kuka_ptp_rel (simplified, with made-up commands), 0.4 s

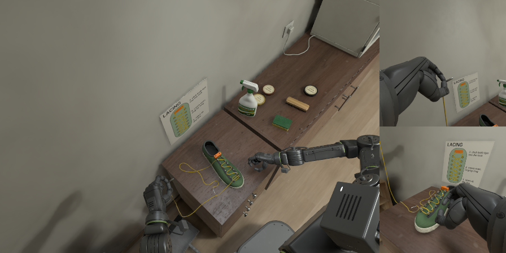R joints 26 58 -61 123 20 -21 75, 430 -75 134, 7 67 -74, 93 23 29, 5, tips 15 27 91, 15 52 91, 5 37 62, -8 33 56, -18 33 50. L joints 66 93 -37 117 111 -35 28, 479 298 537, 42 -65 -63, -84 -1 -55, 0, tips 14 -31 91, 16 -43 92, 6 -38 55, -9 -35 48, -18 -34 44. Torso joints 780. Base. Camera 193 322 1295, 46 -22 -86, -59 -80 -10

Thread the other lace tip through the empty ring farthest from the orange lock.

R: GRIP(5.0)
L: PTP_REL {A1 -7.77, A2 -0.32, A3 -4.63, A4 5.78, A5 -15.74, A6 1.04, A7 14.51}
